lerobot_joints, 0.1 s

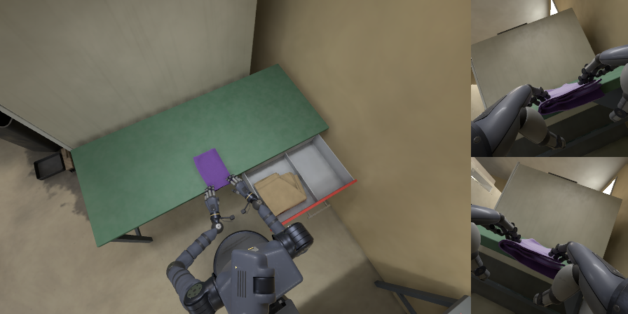R joints -16 7 -6 101 -70 9 88, 508 -146 811, 70 35 -62, 67 -1 74, 84, tips 15 -3 124, 21 96 125, 4 97 125, -12 97 122, -28 97 106. L joints 28 23 -84 92 -65 -57 120, 511 -32 809, 69 -37 -62, -67 1 -74, 85, tips 15 3 125, 21 -97 126, 5 -97 126, -13 -97 122, -28 -97 106. Torso joints 721. Base. Camera 180 26 2183, 32 -20 -92, -50 -87 1
{"right_j1.pos": -15.5, "right_j2.pos": 6.9, "right_j3.pos": -5.7, "right_j4.pos": 100.8, "right_j5.pos": -69.9, "right_j6.pos": 9.4, "right_j7.pos": 88.3, "right_grip.pos": 88, "right_thumb_x.pos": 15.2, "right_thumb_y.pos": -2.6, "right_thumb_z.pos": 124.3, "right_index_x.pos": 21.4, "right_index_y.pos": 96.4, "right_index_z.pos": 125.4, "right_middle_x.pos": 4.3, "right_middle_y.pos": 96.6, "right_middle_z.pos": 125.2, "right_ring_x.pos": -12.2, "right_ring_y.pos": 97.1, "right_ring_z.pos": 121.8, "right_little_x.pos": -28.0, "right_little_y.pos": 97.1, "right_little_z.pos": 106.1, "left_j1.pos": 28.3, "left_j2.pos": 22.6, "left_j3.pos": -83.6, "left_j4.pos": 91.6, "left_j5.pos": -64.6, "left_j6.pos": -57.2, "left_j7.pos": 120.1, "left_grip.pos": 89, "left_thumb_x.pos": 14.7, "left_thumb_y.pos": 3.3, "left_thumb_z.pos": 124.6, "left_index_x.pos": 21.4, "left_index_y.pos": -97.4, "left_index_z.pos": 125.5, "left_middle_x.pos": 4.6, "left_middle_y.pos": -96.9, "left_middle_z.pos": 125.5, "left_ring_x.pos": -13.0, "left_ring_y.pos": -97.2, "left_ring_z.pos": 121.6, "left_little_x.pos": -27.9, "left_little_y.pos": -96.6, "left_little_z.pos": 106.3, "t1.pos": 720.9, "forward.pos": 0.0, "left.pos": 0.0, "turn_left.pos": 0.0}

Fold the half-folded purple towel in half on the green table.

{"right_j1.pos": -15.6, "right_j2.pos": 7.3, "right_j3.pos": -6.0, "right_j4.pos": 101.3, "right_j5.pos": -70.0, "right_j6.pos": 8.9, "right_j7.pos": 88.6, "right_grip.pos": 91, "right_thumb_x.pos": 15.2, "right_thumb_y.pos": -5.0, "right_thumb_z.pos": 124.3, "right_index_x.pos": 21.4, "right_index_y.pos": 98.8, "right_index_z.pos": 125.4, "right_middle_x.pos": 3.3, "right_middle_y.pos": 97.6, "right_middle_z.pos": 125.2, "right_ring_x.pos": -12.2, "right_ring_y.pos": 99.0, "right_ring_z.pos": 122.1, "right_little_x.pos": -28.0, "right_little_y.pos": 99.0, "right_little_z.pos": 105.2, "left_j1.pos": 28.3, "left_j2.pos": 22.8, "left_j3.pos": -83.5, "left_j4.pos": 92.1, "left_j5.pos": -64.8, "left_j6.pos": -57.3, "left_j7.pos": 119.8, "left_grip.pos": 91, "left_thumb_x.pos": 14.7, "left_thumb_y.pos": 4.3, "left_thumb_z.pos": 124.6, "left_index_x.pos": 21.4, "left_index_y.pos": -98.6, "left_index_z.pos": 125.5, "left_middle_x.pos": 3.5, "left_middle_y.pos": -97.0, "left_middle_z.pos": 125.5, "left_ring_x.pos": -12.4, "left_ring_y.pos": -99.3, "left_ring_z.pos": 121.6, "left_little_x.pos": -27.9, "left_little_y.pos": -99.1, "left_little_z.pos": 104.8, "t1.pos": 720.8, "forward.pos": -0.1, "left.pos": 0.0, "turn_left.pos": 0.0}
